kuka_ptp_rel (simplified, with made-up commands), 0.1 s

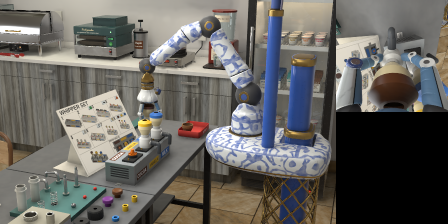R joints 9 28 24 104 -14 51 -116, 508 75 155, 1 0 -100, -74 67 -1, 43, tips 0 -30 145, 27 15 146, -24 14 145. Torso joints 539. Base. Camera -352 2005 818, 35 -89 -28, -93 -37 0

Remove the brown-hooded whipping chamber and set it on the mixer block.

PTP_REL {A1 -0.14, A2 0.43, A3 -0.17, A4 0.31, A5 -0.27, A6 -0.73, A7 0.22}
GRIP(28.0)
